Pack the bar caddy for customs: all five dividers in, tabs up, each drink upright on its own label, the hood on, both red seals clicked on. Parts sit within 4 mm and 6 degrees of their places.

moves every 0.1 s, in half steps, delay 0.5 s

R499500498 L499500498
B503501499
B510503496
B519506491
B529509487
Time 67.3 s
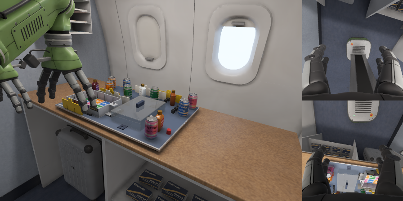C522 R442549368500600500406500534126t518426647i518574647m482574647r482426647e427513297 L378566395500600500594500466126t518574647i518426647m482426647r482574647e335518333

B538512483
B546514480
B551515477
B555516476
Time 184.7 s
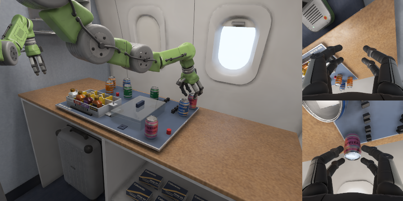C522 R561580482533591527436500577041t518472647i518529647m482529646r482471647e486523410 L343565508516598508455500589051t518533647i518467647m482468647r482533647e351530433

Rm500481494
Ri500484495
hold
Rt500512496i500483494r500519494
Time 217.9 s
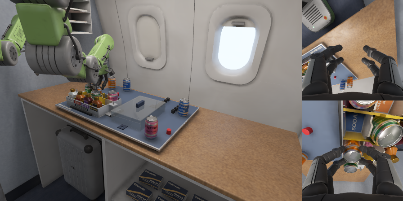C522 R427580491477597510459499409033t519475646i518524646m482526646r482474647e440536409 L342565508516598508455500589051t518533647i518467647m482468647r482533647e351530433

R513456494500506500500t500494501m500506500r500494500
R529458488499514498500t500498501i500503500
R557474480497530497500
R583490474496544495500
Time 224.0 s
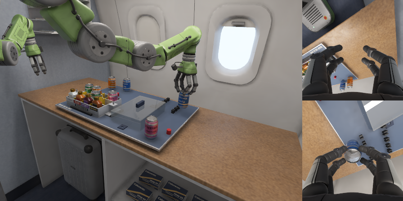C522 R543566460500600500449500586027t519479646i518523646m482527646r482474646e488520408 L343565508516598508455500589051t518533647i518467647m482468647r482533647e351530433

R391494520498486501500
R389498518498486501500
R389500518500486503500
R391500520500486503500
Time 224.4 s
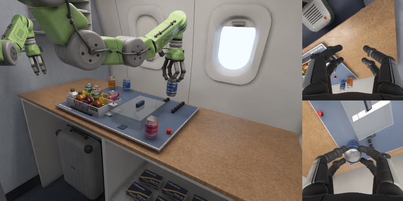C522 R525554463501600500443500582027t519479646i518523646m482527646r482474646e478518408 L343565508516598508455500589051t518533647i518467647m482468647r482533647e351530433

R392498518498486501500
R392498518498486501500
R392500518501486502500
R392500518501486502500
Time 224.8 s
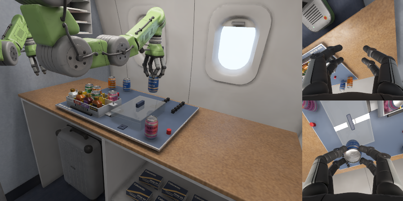C522 R502552468501600500435501576027t519479646i518523646m482527646r482474646e465518406 L343565508516598508455500589051t518533647i518467647m482468647r482533647e351530433

R392498518500486503500
R392498518500486503500
R392498518501486502500
R394498517500486500500
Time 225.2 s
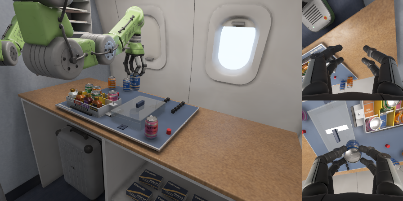C522 R478552473501600500427501569027t519479646i518523646m482527646r482474646e454517405 L342565508516598508455500589051t518533647i518467647m482468647r482533647e351530433

R395498518500486500500
R395496518501486502500
R394496517501486502500
R395498516501486502500
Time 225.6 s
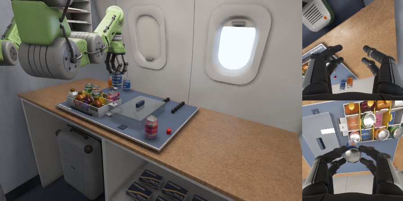C522 R455552477500600500420501561027t519479646i518523646m482527646r482474646e445517406 L342565508516598508455500589051t518533647i518467647m482468647r482533647e351530433

R404504516501488502500
R417510513501490502500
R443522507501492502500
R470534502i501479492m501475491r501526490
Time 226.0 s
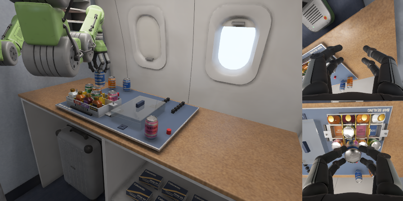C522 R431552482501600500414501552027t519479646i518523646m482527646r482474646e435517410 L342565508516598508455500589051t518533647i518467647m482468647r482533647e351530433

R490530501
R499520498
R503510497
hold
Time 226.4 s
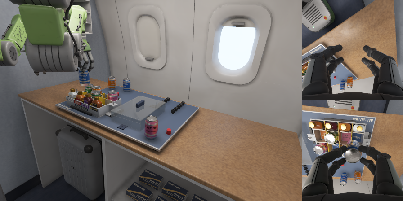C522 R410554486501600500410501544027t519479646i518523646m482527646r482474646e426518416 L342565508516598508455500589051t518533647i518467647m482468647r482533647e351530433

hold
R500498497
hold
hold
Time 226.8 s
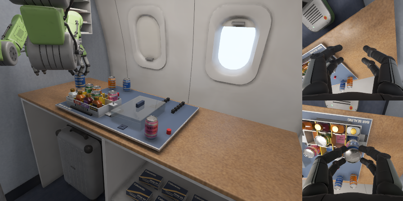C522 R406560487501600500409501542027t519479646i518523646m482527646r482474646e424523416 L342565508516598508455500589051t518533647i518467647m482468647r482533647e351530433

hold
Ri501479493m501475492r501526491
Ri501479493m501475492r501526491
R503498495i501479492m501475491r501526490
Ri501479492m501475491r501526490
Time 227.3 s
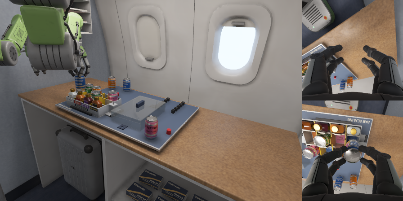C522 R406561487500600500409500542027t519479646i518523646m482527646r482474646e424524416 L342565508516598508455500589051t518533647i518467647m482468647r482533647e351530433

Ri501479492m501475491r501526490
Ri501479492m501475491r501526490
Ri501479492m501475491r501526490
Ri501479492m501475491r501526490
R499496493i501479492m501475491r501526490
R498496491i501479492m501475491r501526490
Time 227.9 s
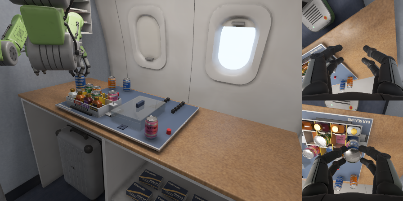C522 R406561487500600500409500542027t519479646i518523646m482527646r482474646e424524416 L342565508516598508455500589051t518533647i518467647m482468647r482533647e351530433

R498498491i501479492m501475491r501526490
R498500494i501479492m502475491r501526490e499496498
R499504496i502479492m502475491r502526490e500494497
R500508497i502479492m502475491r502526490e500498497
R502516496i502479492m502475491r502526490e499506498
R502520496i502479492m502475491r502526490e500512497
R502524496i502479492m502475491r502526490e500514497
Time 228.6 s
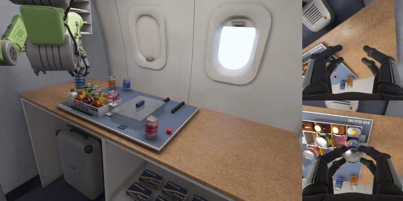C522 R406561486500600500409500542027t519479646i518523646m482527646r482474646e424524415 L342565508516598508455500589051t518533647i518467647m482468647r482533647e351530433

R502528496t499515494i502479492m502475491r502526490e502514496
R500532497i502479492m502475491r502526490
R500536497i502479492m502475491r502526490
R500536497i502479493m502475492r502526491
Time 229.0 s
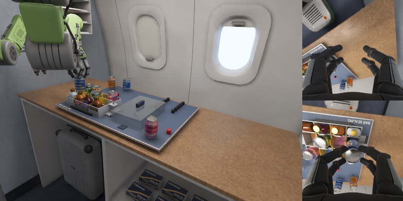C522 R405563486500600500409500542027t519479646i518523646m482527646r482474646e424524415 L342565508516598508455500589051t518533647i518467647m482468647r482533647e351530433

R500534497i502479493m502475492r502526491
R500526497i502479492m502475491r502526490
R500514497i502479492m502475491r502526490
R502506496i502479492m502475491r502526490
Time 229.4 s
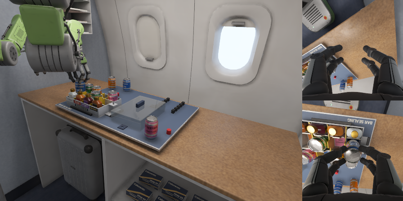C522 R406570485500600500409500542027t519480645i518523646m482527646r482474646e425528413 L342565508516598508455500589051t518533647i518467647m482468647r482533647e351530433

R502502496i502479492m502475492r502526491
Ri502479492m502475492r502526491
Ri502479492m502475491r502526490
Ri502479492m502475491r502526490
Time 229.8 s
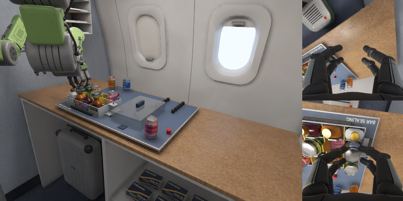C522 R406578485500600500409500542027t519480645i518523646m482528646r482474646e425532413 L342565508516598508455500589051t518533647i518467647m482468647r482533647e351530433

Ri502479492m502475491r502526490
Rt499511496i502484495m502481494r502520494 Lt500502500i500497500m500497500r500503500
R500500497t500504499i501494499m501493499r501507499 Lt500503500m500496500
Rt500499500i500501500m500501500r500499500 Lm500497500
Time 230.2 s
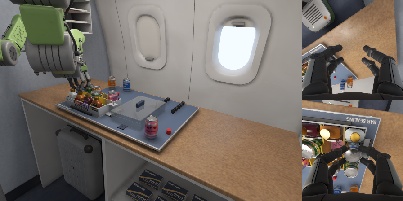C522 R406579485500600500409500542027t519480645i518523646m482528646r482474646e425533412 L342565508516598508455500589051t518533647i518467647m482468647r482533647e351530433

Rt500499500i500501500m500501500r500499500
R500500497t500498500i500502500m500502500r500499500
R502490499t500498500i500502500m500502500r500499500
R502480499t500493500i500506500m500505500r500495500 L506498500500498500500
R500468497t499491500i500508500m500506499r500493499 L530498511500494500500
R502460496m500503500r500496500 L558498522500490503500
R508452494500498500500t499496501m500499500r500499500e500484506 L580496532500486503500e516502525
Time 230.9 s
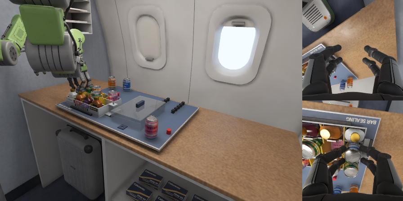C522 R406579485500600500409500542031t519478646i518524646m482530647r482472647e425533412 L342565508516598508455500589056t518536647i518464647m482465647r482536647e351530433

R518446490500496500500i500501500m500498500 L592496540498484501500e520500533
R540448479502492499500r500501500 L599498542498484501500
R564456464502488499500 L600498544501482502500
R583472453502486499500 L603498544501482502500
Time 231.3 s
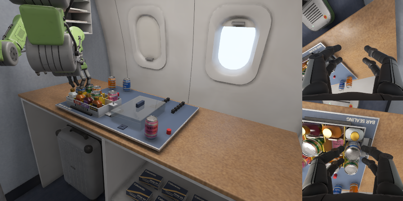C522 R406575485500600500409500542042t519471646i518530646m482534647r482468647e425531413 L345565509516598508453500588056t518536647i518464647m482465647r482536647e351530434

R595486448502484499500 L602496542500482500500
R598498448502482499500 L602496542500482500500
R598500448503480497500 L601496545500482500500
R598502448503482497500 L599496545500482500500
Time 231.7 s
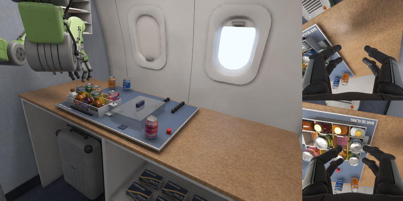C522 R410565483501600501408500539050t518467647i518533646m482533646r482466647e427527411 L364565518512599508444501583056t518536647i518464647m482465647r482536647e356531441

R598502448503482497500 L599496545500482500500
R598500448502482499500 L601498545500482500500
R597500447502482499500e521484451 L601496545500482500500e533488532
R598502446503482497500e519492455 L600496544501482502500e562460555
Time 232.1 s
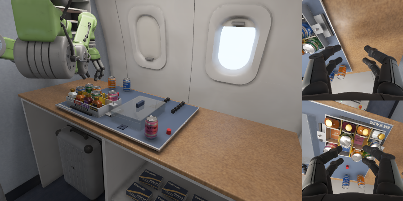C522 R429561473500600504404499528050t518467647i518533646m482533646r482467647e435527400 L386565528510599508433500574056t518536647i518464647m482465647r482536647e364531452

R598502446503482497500e520504468 L597496543498482501500e562446552
R598500448502482499500 L588498538500484500500
R596500450502482499500 L573504533500488500500
R596500450504482499500 L547514521502492499500
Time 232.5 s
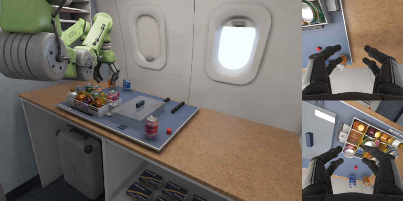C522 R450561463500600507401499514050t518467647i518533646m482533646r482467647e442528388 L408565538507599508423501564056t518536647i518464647m482465647r482536647e376527465

R595500448504484499500 L522520510
R594498447503484497500 L505516503502498499500
R592498448502482499500e532504504 L500506500e503494503
R596500450503482500500 L499502498
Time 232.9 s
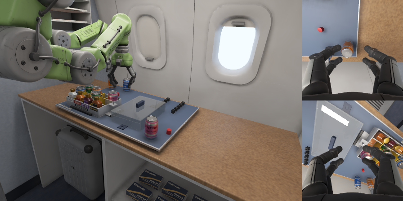C522 R471561452499600509400499501050t518467647i518533646m482533646r482467647e445527379 L429565547505600507416500554056t518536647i518464647m482465647r482536647e389516476

R598500451504482499500e546502508 Le501494502
R596498450503482497500
R593498449502482499500
R585498454503484500500
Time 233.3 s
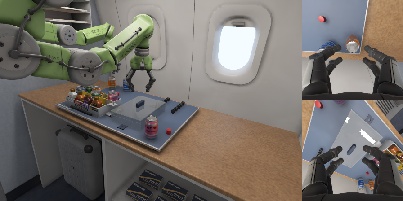C522 R492561441498599512401499488050t518467647i518533646m482533646r482467647e450526376 L436569551504600507414500550056t518536647i518464647m482465647r482536647e394512480

R571498460503486500500
R559498468502490499500
R546498474502492499500
R524498485
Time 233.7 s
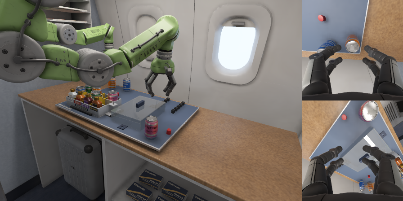C522 R514561431495599514403499474050t518467647i518533646m482533646r482467647e459526377 L436569551504600507414500550056t518536647i518464647m482465647r482536647e394511480

hold
R497498500500500497500
hold
hold
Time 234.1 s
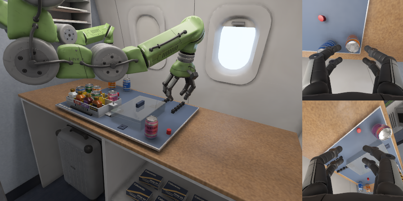C522 R530561422493599516407499464050t518467647i518533646m482533646r482467647e469522378 L436569551504600508414500550056t518536647i518464647m482465647r482536647e394511480

hold
hold
R497498500 L496498498
R496498501
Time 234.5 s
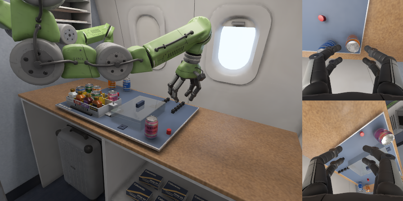C522 R534561420493598516408499462050t518467647i518533646m482533646r482467647e472521378 L436569551504600507414500550056t518536647i518464647m482465647r482536647e394511480

hold
L496500498
hold
hold
L496512495t500495500i500505500m500505500r500495500
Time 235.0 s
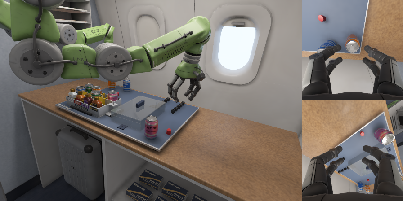C522 R534561421493598516408500462050t518467647i518533646m482533646r482467647e471522378 L436569551504600507414500550056t518536647i518464647m482465647r482536647e394511480

L496526493
L498536494500498500500t500495500i500505500m500505500r500495500
L499536498t500495500i500505500m500505500r500495500
L499530498t500495500i500505500m500505500r500495500
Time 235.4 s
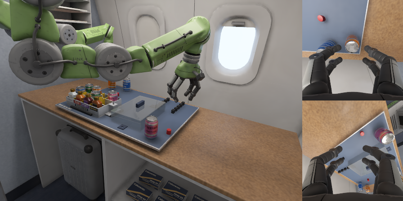C522 R533561421493598516408500462050t518467647i518533646m482533646r482467647e471522378 L436569551504600507414500550056t518536647i518464647m482465647r482536647e393511480

L499522498502500499500t500495500i500505500m500505500r500495500
L499514498t500495500i500505500m500505500r500495500
L496508498t500499500i500505500m500499500r500498500
L496502498t500496499i500504499m500505499r500495499
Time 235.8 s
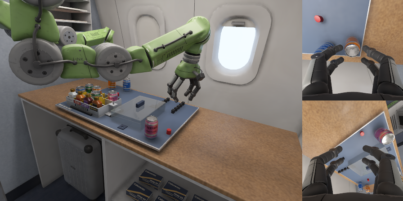C522 R533561421493598516408500462050t518467647i518533646m482533646r482467647e471522378 L435576550504600507413500550046t518531647i518469647m482469647r482531647e393513479

Lt500490497i500514496m500515496r500486496
Lt500483494i500522492m500525492r500477492
Lt500482494i500525491m500526491r500475491
Lr500475491
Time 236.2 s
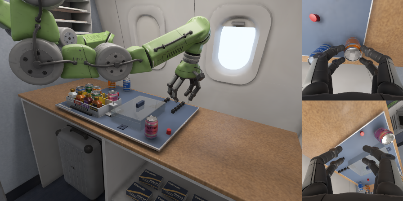C522 R533561421493598516408500462050t518467647i518533646m482533646r482467647e471522378 L436580551505600508413500550037t518526647i518474647m482473647r482527647e393515479

Lt500484494
hold
L497496497
L497478497
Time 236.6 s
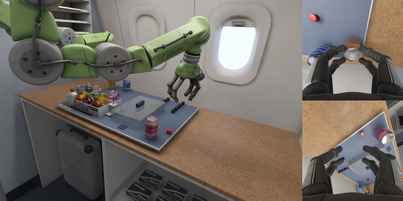C522 R533561421493598516408500462050t518467647i518533646m482533646r482467647e471522378 L436580551505600508413500550032t519524646i518476646m482475646r482525646e393515479

L497454497
L499428490
L499414477e504490492
L502414453e503504479
L504422431498502501500
L506442414
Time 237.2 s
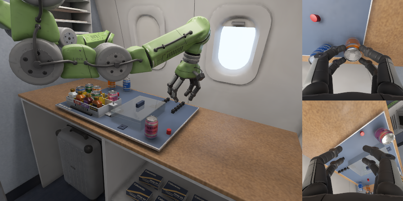C522 R533561421493598516408500462050t518467647i518533646m482533646r482467647e471522378 L436578551504600508413500550031t519523646i518476646m482475646r482525646e393515479

L508460401
L508476396
L509484393497502500500
L509494393
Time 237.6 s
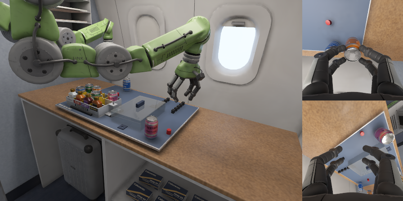C522 R533561421493598516408500462050t518467647i518533646m482533646r482467647e471521378 L436561544505600508413500550031t519523646i518476646m482475646r482525646e393515476

L509498393
L509500393497502503500
L510498392
L509498393498502501500
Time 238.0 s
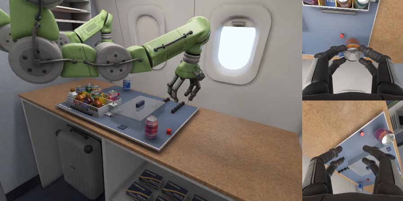C522 R533561421493598516408500462050t518467647i518533646m482533646r482467647e471521378 L438553523505600508414500550031t519523646i518476646m482475646r482525646e392520463

L507500394
L507500391497502500500t499485495i501523492m501525491r501475491
L509500393i501523492m501525491r501475491
L506506403498502501500i501523492m501525491r501475491
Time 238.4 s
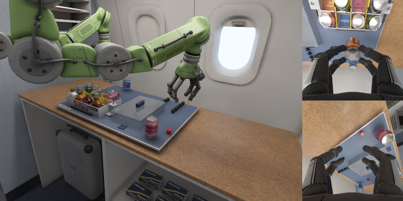C522 R533561421493598516408500462050t518467647i518533646m482533646r482467647e471521378 L441552500505600508414500552031t519523646i518476646m482475646r482525646e388523448

Re501502502 L505514417i501523492m501525491r501475491e479494463
L503526442i501523492m501525491r501475491e484504475
Re500496500 L501536467497502500500i501523492m501525491r501475491e490518488
R497500500 L498532486i501523492m501525491r501475491
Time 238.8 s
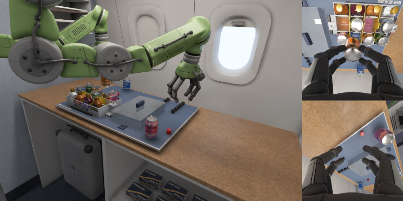C522 R533561421493598516408500462050t518467647i518533646m482533646r482467647e471521378 L443552477505600508415500553031t519523646i518476646m482475646r482525646e383524435

L497518497i501523492m501525491r501475491
L497510500i501523492m501525491r501475491
L497504500i502523492m502525491r502475491
Li502523492m502525491r502475491
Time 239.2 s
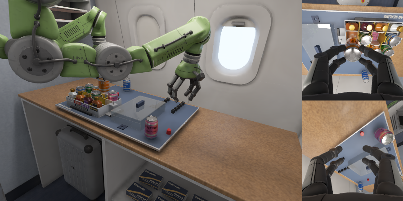C522 R533561421493598516408500462050t518467647i518533646m482533646r482467647e472522378 L444557462504600508415499553031t519523646i518476646m482475646r482525646e378524427

Li502523492m502525491r502475491
Li502523492m502525491r502475491
Li502523491m502525490r502475491
Li502523491m502525490r502475491
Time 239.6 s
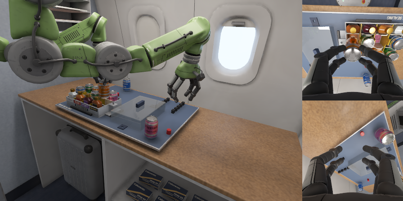C522 R533561421493598516408500462050t518467647i518533646m482533646r482467647e471521378 L445561461504600507416500554031t519523646i518476646m482475646r482525646e377528426

Li502523492m502525491r502475491
Li502523492m502524491r502476491
Li502523492m502524491r502476491
L497498500i502523492m502524491r502475491
Li502523492m502524491r502475491
L496498501i502523492m502524491r502475491
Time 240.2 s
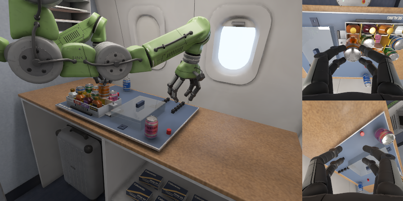C522 R533561421493598516408500462050t518467647i518533646m482533646r482467647e471521378 L444561461504600507416500554031t519523646i518476646m482475646r482525646e377528426

Li502523492m502524491r502475491
Li502523492m502524491r502475491
Li502523492m502524491r502475491
Li502523492m502524491r502475491
Lt498485495i502523492m502524491r502475491
Li502523492m502525491r502475491
Li502523492m502525491r502475491
Lt499485495i502523492m502525491r502475491
Li502523492m502525491r502475491
L495500497502500499500i502523492m502524491r502475491
L495502497503500497500i502523492m502524491r502475491
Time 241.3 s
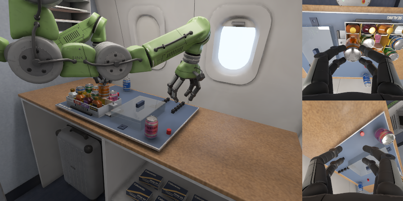C522 R533561421493598516408500462050t518467647i518533646m482533646r482467647e471521378 L444561461504600507416500554031t519523646i518476646m482475646r482525646e377528426

L497506497i502523492m502525491r502475491
L497510500i502523492m502525491r502475491
L497516500i502523492m502525491r502475491
L497522500i502523492m502524491r502475491e496510501
L497526500i503523492m502524491r503475491e493508498
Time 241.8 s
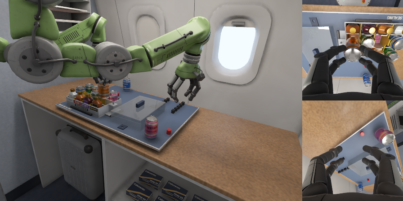C522 R533561421493598516408500462050t518467647i518533646m482533646r482467647e471521378 L444562461505600507416500554032t518524646i518476646m482475646r482525646e377528426

L496530498i503523492m503525491r503475491e492510496
L496534498i503523492m503525491r503475491
L496538498i503523492m503525491r503475491
L497536500i503523492m503524491r503475491
